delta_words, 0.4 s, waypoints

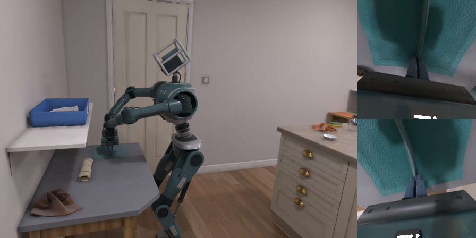R -490 650 1740, 0 100 -2, -97 -1 -24, 5. L -436 650 1556, 0 100 0, 97 0 24, 5. Base. Camera 1426, 1 24 97, 100 -4 0

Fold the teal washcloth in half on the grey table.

R away 1 tipaway 0 close 1 L near 1 tipaway 0 close 1 B500500500
